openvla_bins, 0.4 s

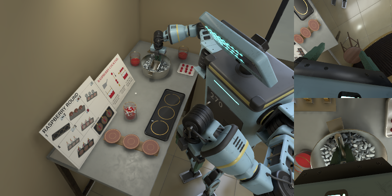R 86 -294 1688, 3 62 79, 92 28 -26, 15. L 146 203 796, -1 68 74, 43 67 -61, 110. Base. Camera 1970, 1 -68 -74

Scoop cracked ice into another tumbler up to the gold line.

128 126 126 114 123 132 0 128 128 128 128 128 128 255 128 128 128
